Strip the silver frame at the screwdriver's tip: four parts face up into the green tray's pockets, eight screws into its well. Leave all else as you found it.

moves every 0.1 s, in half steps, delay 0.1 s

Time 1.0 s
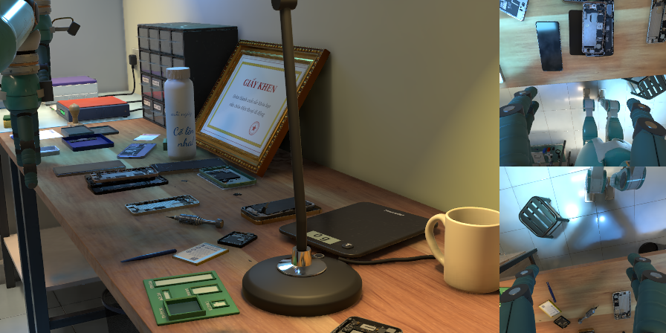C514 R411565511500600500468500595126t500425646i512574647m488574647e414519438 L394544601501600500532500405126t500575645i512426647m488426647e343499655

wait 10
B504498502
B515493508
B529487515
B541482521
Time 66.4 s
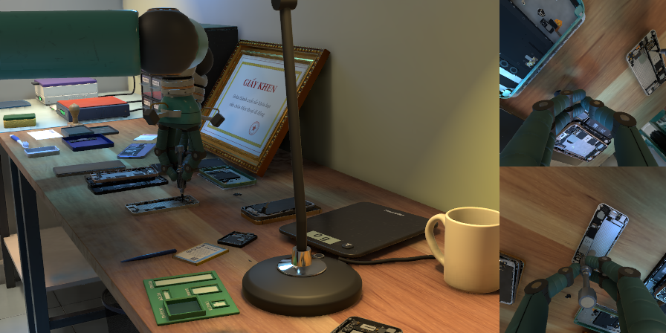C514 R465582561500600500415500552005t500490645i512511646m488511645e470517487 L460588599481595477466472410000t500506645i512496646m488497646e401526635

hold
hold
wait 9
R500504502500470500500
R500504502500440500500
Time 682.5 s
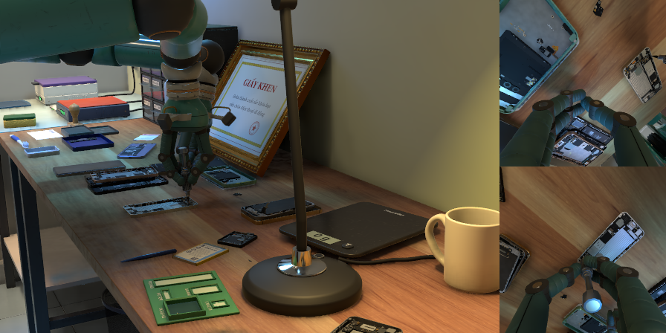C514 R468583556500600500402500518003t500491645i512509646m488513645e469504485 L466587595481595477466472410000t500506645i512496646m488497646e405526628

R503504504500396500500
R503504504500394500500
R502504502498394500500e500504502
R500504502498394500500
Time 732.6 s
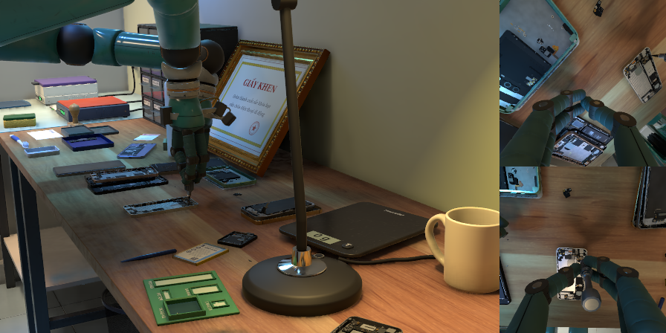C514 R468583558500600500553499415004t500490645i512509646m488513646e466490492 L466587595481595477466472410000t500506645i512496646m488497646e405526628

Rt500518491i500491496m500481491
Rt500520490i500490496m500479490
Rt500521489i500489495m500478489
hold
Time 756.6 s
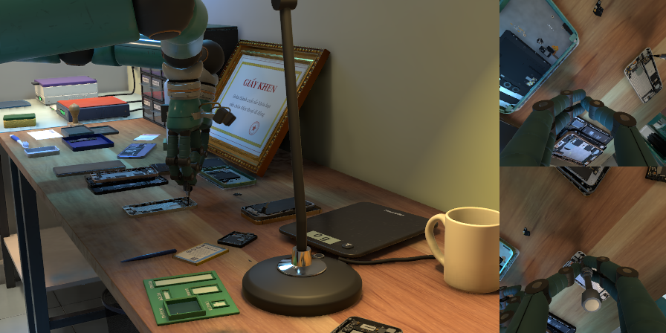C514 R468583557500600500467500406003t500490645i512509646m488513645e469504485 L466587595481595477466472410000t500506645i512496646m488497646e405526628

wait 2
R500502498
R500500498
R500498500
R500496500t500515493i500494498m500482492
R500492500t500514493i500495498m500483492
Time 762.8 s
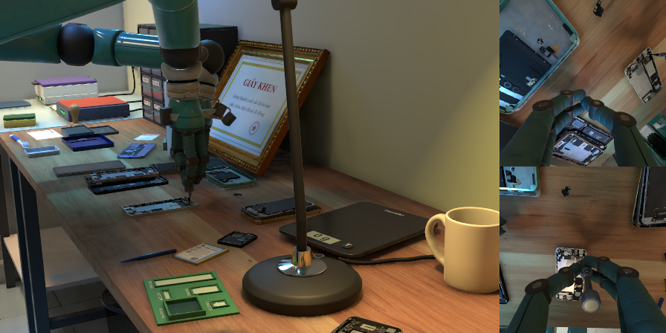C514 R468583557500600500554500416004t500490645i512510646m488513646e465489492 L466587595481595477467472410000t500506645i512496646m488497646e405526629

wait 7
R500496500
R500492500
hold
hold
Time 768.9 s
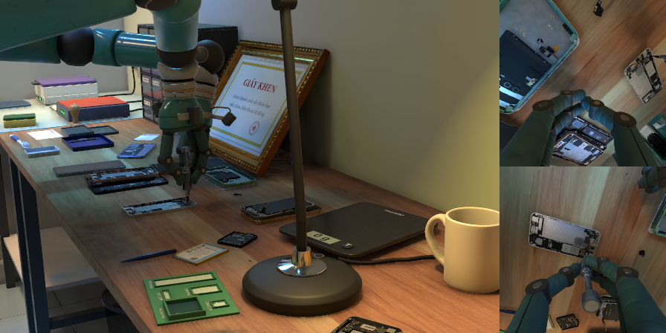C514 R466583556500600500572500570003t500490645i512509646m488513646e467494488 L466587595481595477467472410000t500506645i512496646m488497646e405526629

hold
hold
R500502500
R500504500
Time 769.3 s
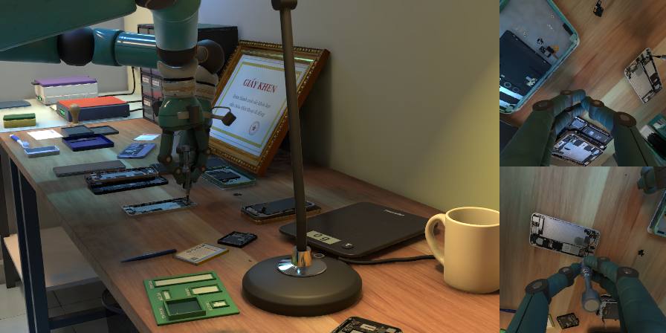C514 R466582556500600500572500570004t500490645i512509646m488513646e467494488 L466587595481595477466472410000t500506645i512496646m488497646e405526629

R500504500
R500504500
R500504500
R500504500
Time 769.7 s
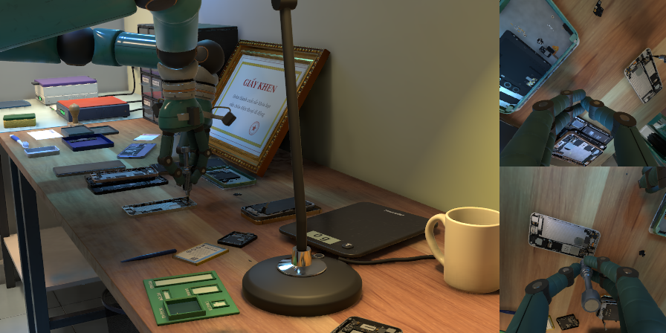C514 R466583556500600500572500570004t500490645i512509646m488513646e467494488 L466587595481595477467472410000t500506645i512496646m488497646e405526629

hold
Rt500517491i500493497m500481491
Rt500519490i500491496m500480490
Rt500521489i500489496m500478490
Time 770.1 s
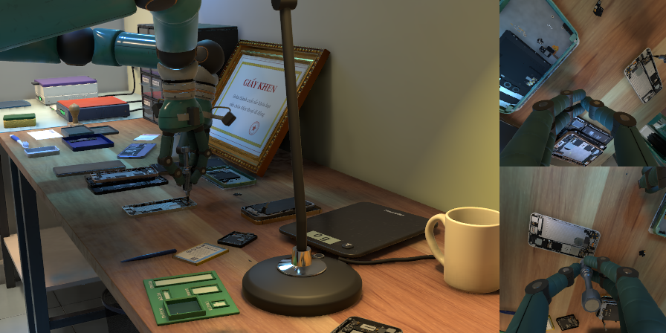C514 R466583556500600500572500570003t500490645i512509646m488513645e467494488 L466587595481595477467472410000t500506645i512496646m488497646e405526629

hold
hold
hold
hold
hold
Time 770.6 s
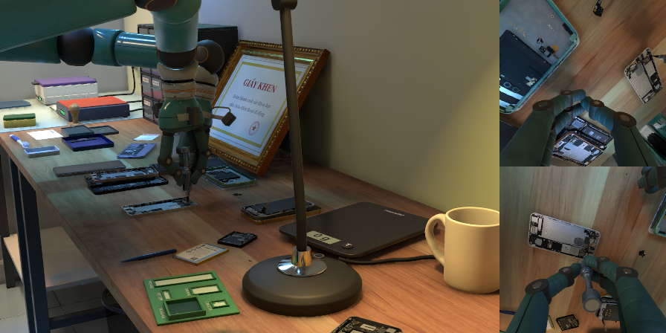C514 R466583557500600500572500570003t500491645i512509646m488513645e467494488 L466587595481595477466472410000t500506645i512496646m488497646e405526629

hold
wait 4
R500498498
R500494498
R500494500t500518490i500491496m500480490
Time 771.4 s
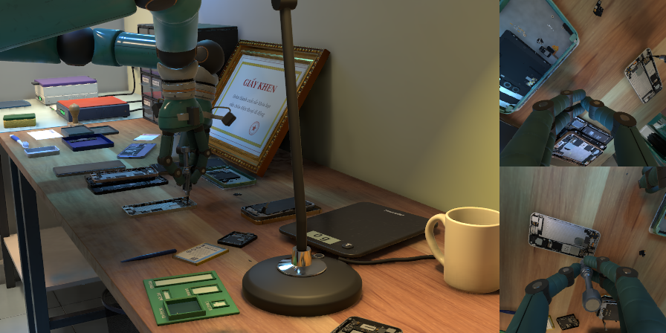C514 R466583556500600500572500570003t500491645i512509646m488513646e467494488 L466587595481595477467472410000t500506645i512496646m488497646e405526629

Rt500514493i500495497m500483492
R500500502
Ri500495498
R500502502i500494498
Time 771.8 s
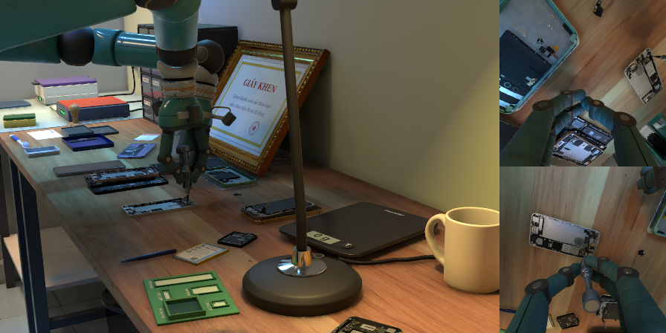C514 R466582557500600500572500570004t500490645i512510646m488513646e467494488 L466587595481595477466472410000t500506645i512496646m488497646e405526629

R500502500
R500504500
R500504500
R500504500
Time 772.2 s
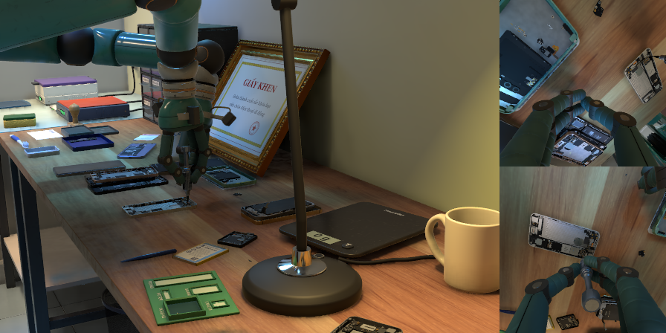C514 R466583557500600500572500570004t500490645i512510646m488513646e467494488 L466587595481595477467472410000t500506645i512496646m488497646e405526629

R500504500
hold
Rt500517492i500492497m500481491
Rt500519490i500491496m500480490
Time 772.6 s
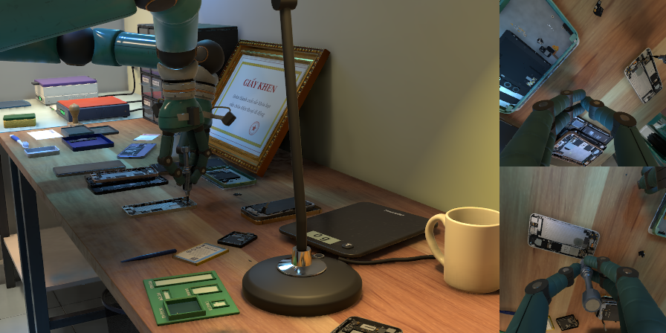C514 R466583557500600500572500570004t500490645i512509646m488513645e467494488 L466587595481595477467472410000t500506645i512496646m488497646e405526629

Rt500521489i500489495m500478489
hold
hold
hold
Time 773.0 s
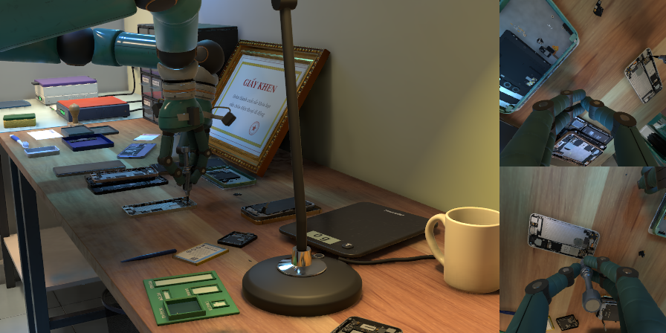C514 R466583557500600500572500570003t500490645i512509646m488512645e467494488 L466587595481595477467472410000t500506645i512496646m488497646e405526629

hold
hold
hold
hold
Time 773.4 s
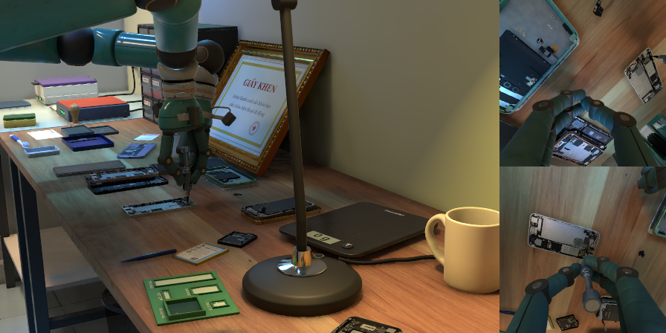C514 R466583557500600500572500570003t500490645i512509646m488512645e467494488 L466587595481595477466472410000t500506645i512496646m488497646e405526629

hold
hold
R500504500500494500500
R500504498500470500500
R500504498498442500500
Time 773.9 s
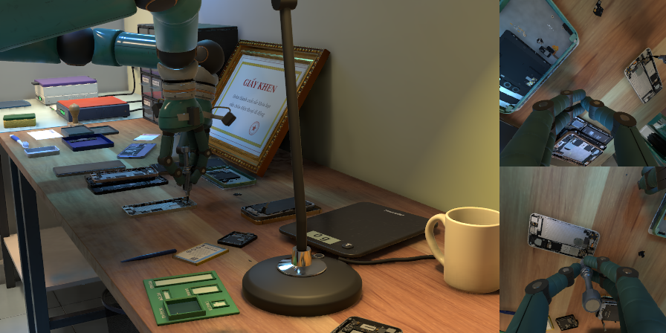C514 R466583557500600500569500573003t500490645i512509646m488512645e467495488 L466587595481595477466472410000t500506645i512496646m488497646e405526629

R501504496498416500500e502506498
R502504498498402500500
R502504498500396500500
R501504496500394500500e503510493
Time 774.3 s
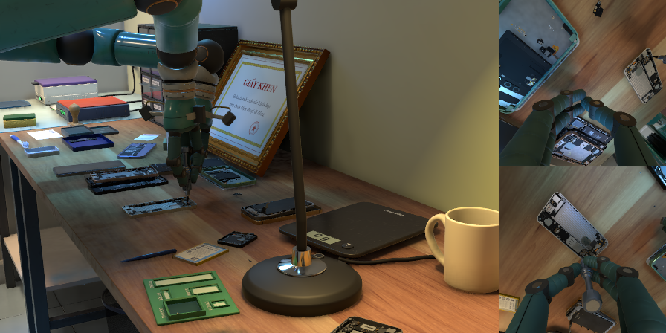C514 R466583556500600500514500599003t500490645i512509646m488512645e468497487 L466587595481595477467472410000t500506645i512496646m488497646e405526628

R501504496498394500500
R502504498498394500500
R502504498498394500500e502506498
R502504498498402500500
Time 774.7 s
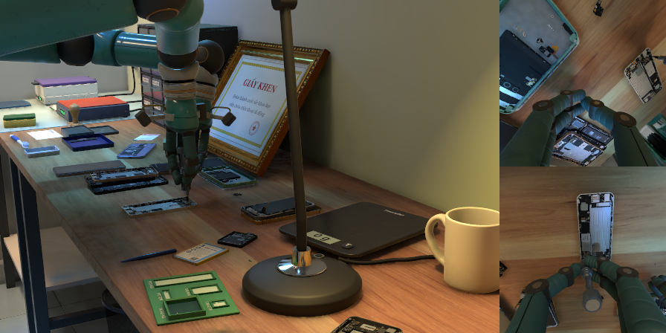C514 R467583556500600500441500581003t500490645i512509646m488512645e468498486 L466587595481595477467472410000t500506645i512496646m488497646e405526629

R500504498500438500500
R500504500500476500500
hold
hold
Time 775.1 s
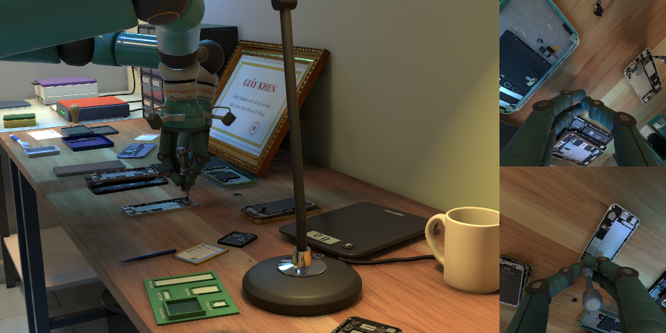C514 R467583556500600500416500554003t500490645i512509646m488512645e469499486 L466587595481595477466472410000t500506645i512496646m488497646e405526629

R500504498
hold
hold
hold
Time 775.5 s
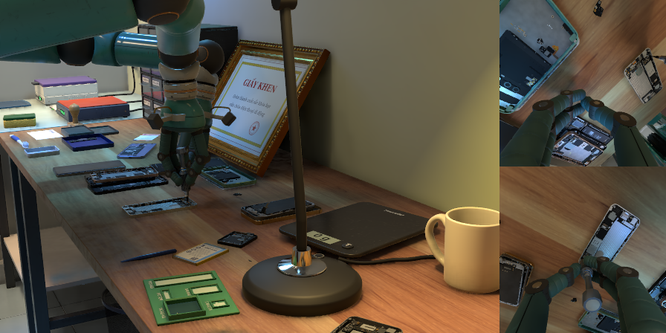C514 R467583556501600500416500554003t500490645i512509646m488512645e469498486 L466587595481595477467472410000t500506645i512496646m488497646e405526629

hold
hold
hold
hold
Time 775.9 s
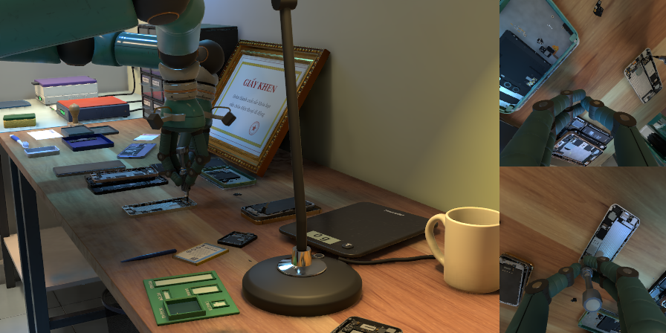C514 R467583556501600500416500554003t500490645i512509646m488512645e469499486 L466587595481595477467472410000t500506645i512496646m488497646e405526629

hold
hold
R500504500498470500500
R502504500498438500500
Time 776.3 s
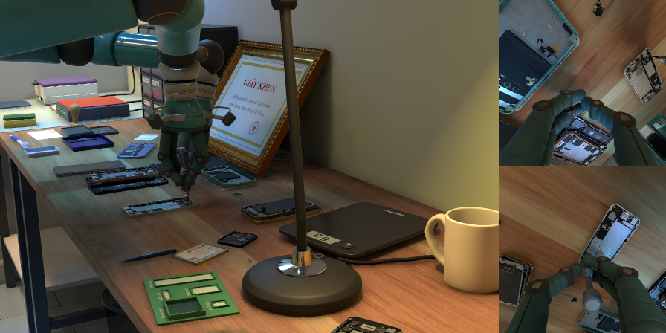C514 R467583556501600500414500552003t500490645i512509646m488512645e469499486 L466587595481595477466472410000t500506645i512496646m488497646e405526629

R502504500498414500500e502508498
R502504500498402500500
R502504500498396500500e502508498
R502504502498394502500
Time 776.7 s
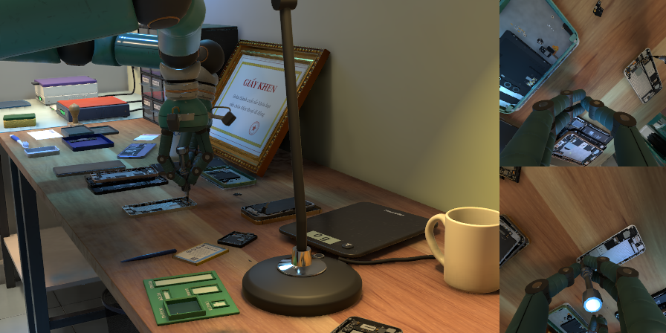C514 R468583556501600500400501490003t500490645i512509646m488512645e469500485 L466587595481595477466472410000t500506645i512496646m488497646e405526628

R500504502498394502500e500504502
R500504502500394500500
R500504502500394500500
R500502502498402500500
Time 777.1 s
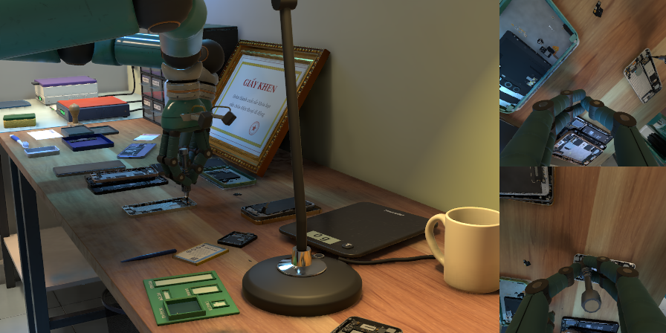C514 R468583557500600500436500423003t500490645i512509646m488512645e469502485 L466587595481595477467472410000t500506645i512496646m488497646e405526628

R500502502500438500500e500500502
hold
hold
hold
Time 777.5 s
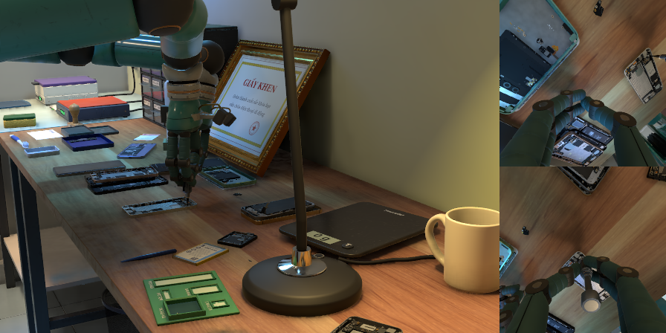C514 R468584557500600500468500405003t500490645i512509646m488512645e469502486 L466587595481595477466472410000t500506645i512496646m488497646e405526629

Rt500516492i500494498m500482492
Rt500514493i500495498m500483492
hold
Rt500515493m500483493
hold
Rt500517492i500493498m500482492
Rt500519491i500491497m500480491
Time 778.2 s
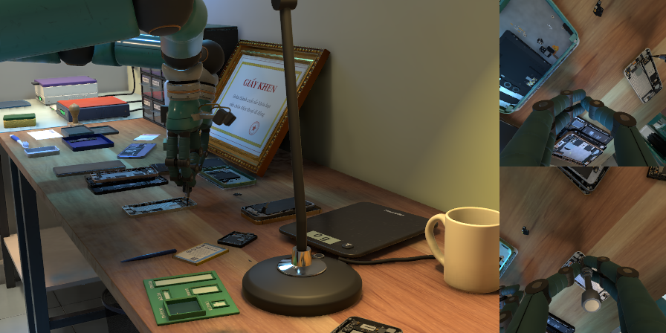C514 R468583557500600500468500405004t500490645i512509646m488513646e469502485 L466587595481595477467472410000t500506645i512496646m488497646e405526629

Rt500521489i500489496m500478490
Ri500489495m500478489
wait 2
R500496500t500519490i500492496m500480490
R500492500t500514493i500495498m500483492
R500492500
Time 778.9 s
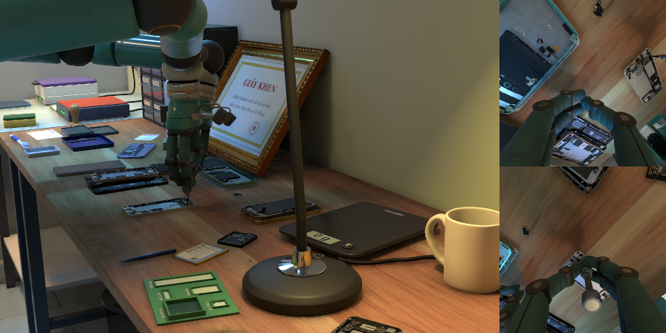C514 R468583557500600500468500405004t500490645i512509646m488513645e469502485 L466587595481595477467472410000t500506645i512496646m488497646e405526628

hold
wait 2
R500502500
hold
R500504500
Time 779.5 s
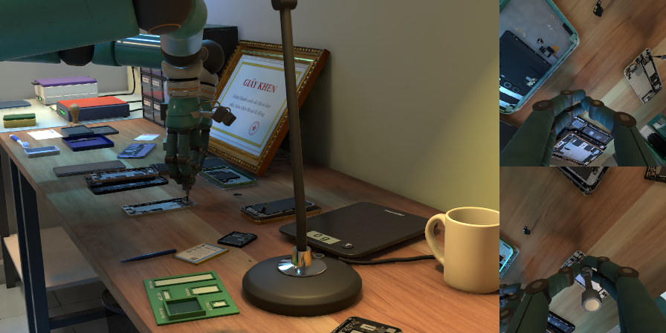C514 R468582557500600500468500405004t500490645i512509646m488513645e469502485 L466587595481595477466472410000t500506645i512496646m488497646e405526629

R500504500
R500504500
R500504500
hold
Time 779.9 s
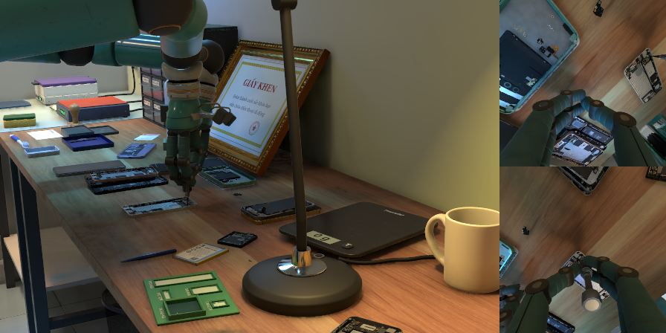C514 R468583557500600500468500405004t500490645i512509646m488513645e469502485 L466587595481595477467472410000t500506645i512496646m488497646e405526629

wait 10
R500496500
R500492500
hold
hold
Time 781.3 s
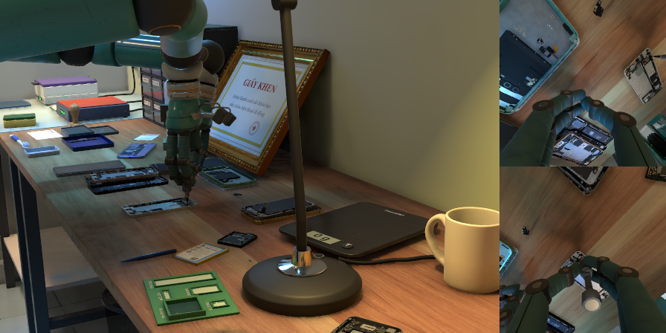C514 R468583557500600500468500405004t500490645i512509646m488513645e469502485 L466587595481595477467472410000t500506645i512496646m488497646e405526628

R500498502
R501498504
R501500504
R502504502
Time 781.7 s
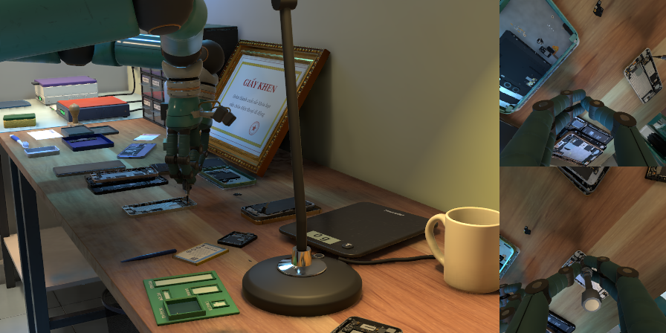C514 R468582557500600500468500405004t500490645i512509646m488513645e469502486 L466587595481595477466472410000t500506645i512496646m488497646e405526629

hold
R500504500
R498504500
R498504500
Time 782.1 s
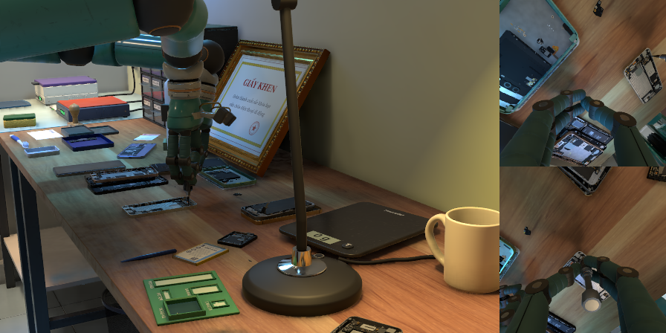C514 R468583557500600500468500405004t500490645i512509646m488513645e469502486 L466587595481595477466472410000t500506645i512496646m488497646e405526629

Rt500517492i500492497m500482492
Rt500519490i500491496m500480491
R500504498t500521488i500489495m500478489
Rt500521489
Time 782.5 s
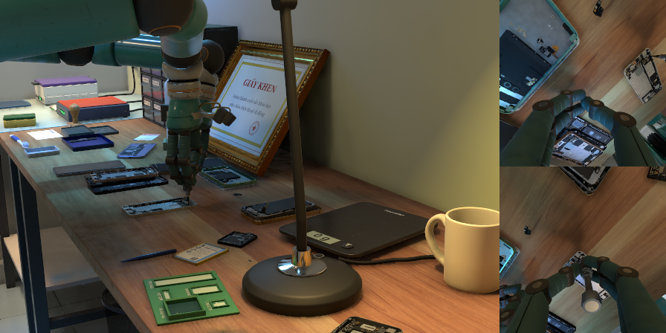C514 R468583557500600500468500405003t500491645i512509646m488513645e469502486 L466587595481595477467472410000t500506645i512496646m488497646e405526629

hold
R500504500
hold
hold
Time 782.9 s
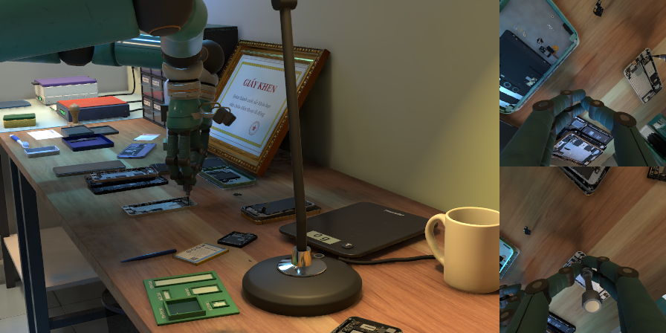C514 R468583557500600500468500405003t500491645i512509646m488513645e469502486 L466587595481595477466472410000t500506645i512496646m488497646e405526628

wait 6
R500502500
hold
R500500500
R500496498
R500492500t500518491i500491497m500480491
R500488500t500514493i500495498m500483492
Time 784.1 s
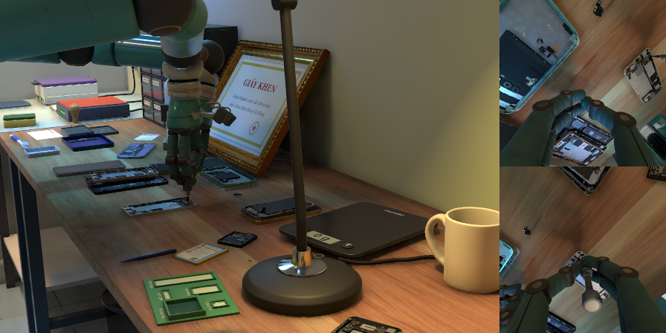C514 R468583557500600500468500405003t500491645i512509646m488513645e469502486 L466587595481595477467472410000t500506645i512496646m488497646e405526629

R500488500500506500500
R500492498500542500500
R502496498500580500500e498488500
R502500498500598500500
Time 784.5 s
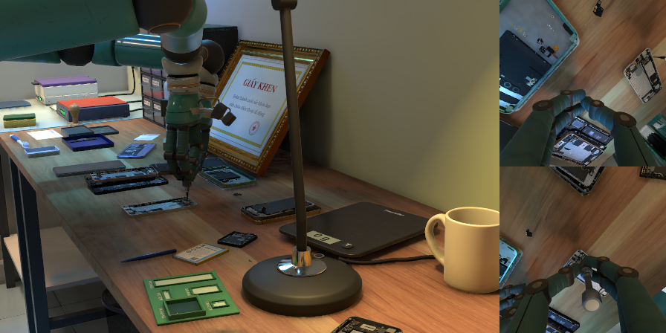C514 R468581557500600500456500410004t500490645i512510646m488513645e469501485 L466587595481595477466472410000t500506645i512496646m488497646e405526629

R500500498500602500500t500517492i500492497m500482492
R497500496500604500500t500519490i500490496m500480491e498492502
R497500496500604500500t500521489i500489495m500478490
R498498498500604500500
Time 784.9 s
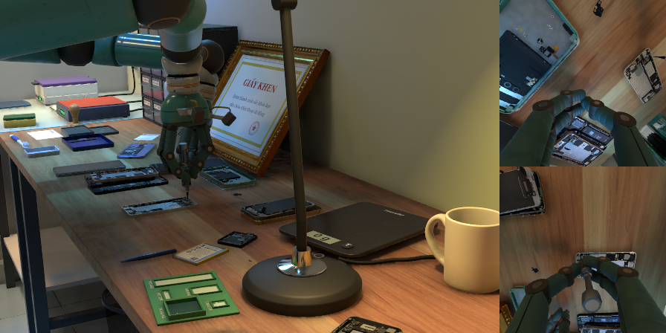C514 R468581556500600500407500463004t500490645i512509646m488513645e469499485 L466587595481595477467472410000t500506645i512496646m488497646e405526629

R498500498500602500500e498490500
R498500498502602500500
R496500501502604500500e498488500
R498502500500604500500
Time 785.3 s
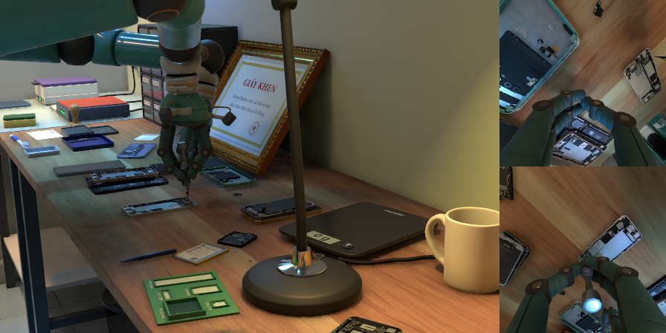C514 R467581556500600500411500546003t500491645i512509646m488513646e468497486 L466587595481595477467472410000t500506645i512496646m488497646e405526628

R498498502500604500500e499490506
R498498500502604500500
R496500501502602502500e497488505
R498502502500602502500
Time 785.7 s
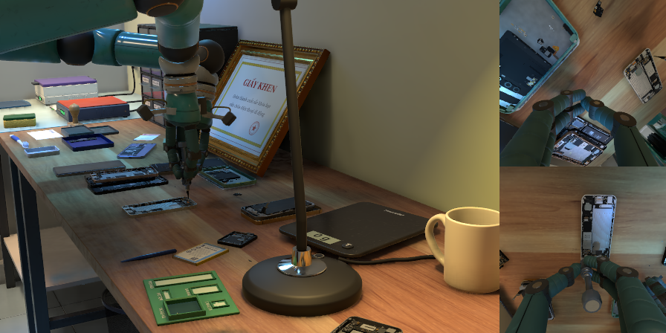C514 R467581556500600500468500595003t500491645i512509646m488513646e468495486 L466587595481595477467472410000t500506645i512496646m488497646e405526628

R499498504500596500500
R498502502500562500500
hold
Rt500518490i500491496m500480490
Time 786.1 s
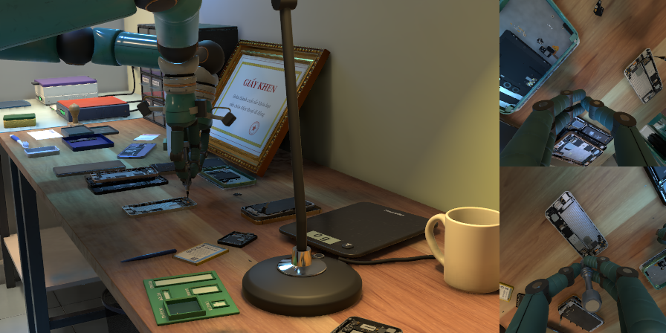C514 R467581557500600500521500598003t500491645i512509646m488513646e467494487 L466588595481595477467472410000t500506645i512496646m488497646e405525628

R500498498500500500500t500514493i500495498m500483492
hold
R500500500
hold
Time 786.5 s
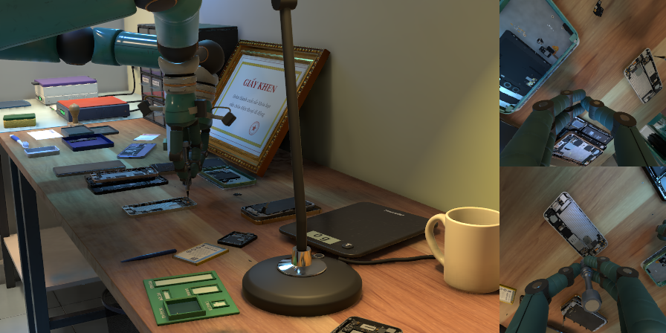C514 R467581557500600500523500597004t500490645i512509646m488513646e467494487 L466587595481595477467472410000t500506645i512496646m488497646e405525628

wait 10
R500498502500544500500e495488507
R500498502502588500500
R499500504502606500500t500516493i500493497m500482492
R501500504500606500500t500518491i500491496m500481491e495486507
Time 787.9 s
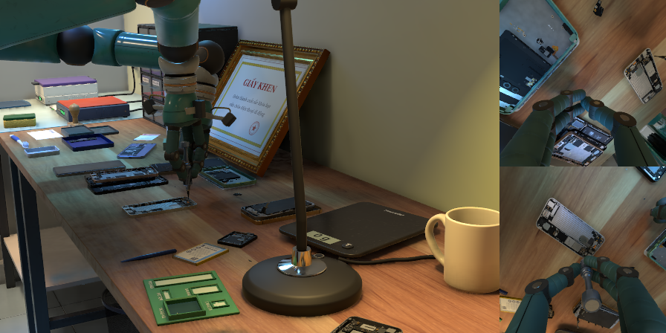C514 R466581557500600500560500580004t500490645i512509646m488513646e467492488 L466587595481595477467472410000t500506645i512496646m488497646e405526628

R501500504500606500500t500520490i500490496m500479490
R503498504502606500500t500521488i500489495m500478489e493482509
R502498502502606500500
R502500502500606500500t500521489
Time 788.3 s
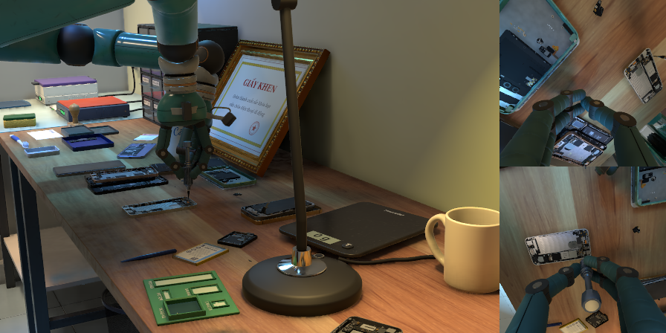C514 R467581558500600500597500525003t500490645i512509646m488513646e466490490 L466587595481595477466472410000t500506645i512496646m488497646e405526629

R502502502500606502500e495490509
R504500501502606500500
R504498501502606500500e491480510
R502500500502600500500
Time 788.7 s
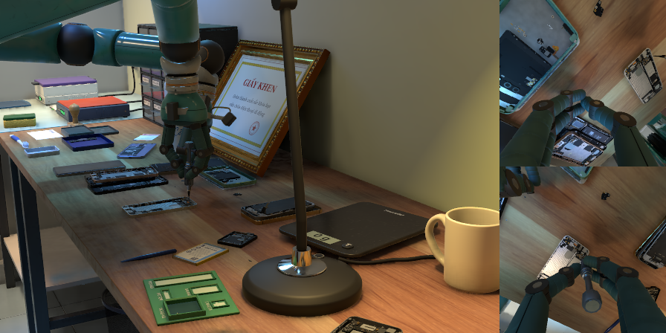C514 R467581558500600500581500441003t500491645i512509646m488513646e464486492 L466587595481595477467472410000t500506645i512496646m488497646e405526628

R502504500500564500500
R500510498
R500510500t500518491i500491497m500480491
R500508500t500514494i500494498m500483493
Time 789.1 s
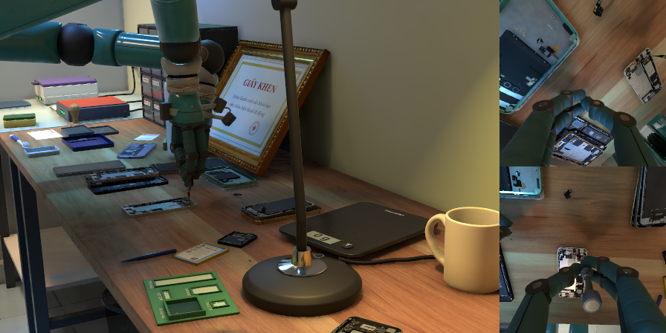C514 R468582558500600500553500415003t500491645i512509646m488513646e464485493 L466587595481595477466472410000t500506645i512496646m488497646e405526629

R500506500
R500506500t500514493m500483492
R500504500
R500504500
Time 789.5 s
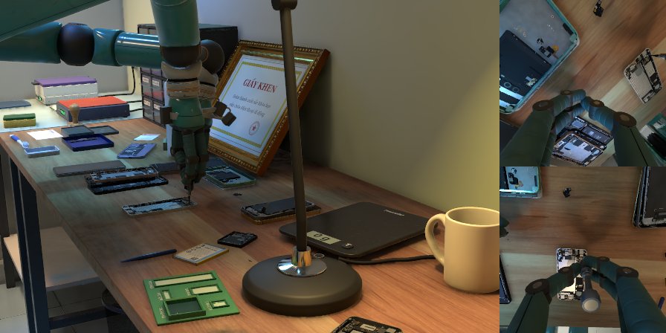C514 R468583558500600500553500415004t500490645i512509646m488513646e464486494 L466587595481595477466472410000t500506645i512496646m488497646e405526629

hold
Rt500516492i500493497m500482492
Rt500518491i500491496m500481491
Rt500520489i500490495m500479490
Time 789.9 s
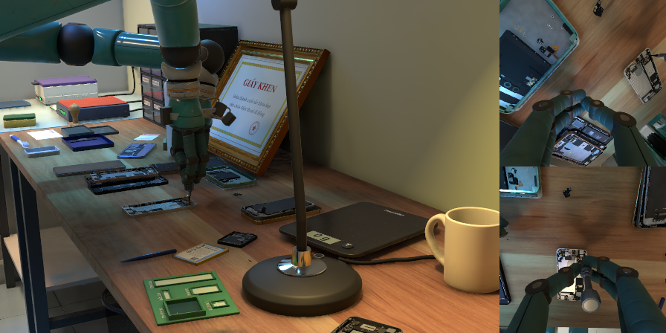C514 R468583558500600500553500415004t500490645i512509646m488513645e464486494 L466587595481595477467472410000t500506645i512496646m488497646e405526629

Rt500521489i500489495
hold
hold
hold
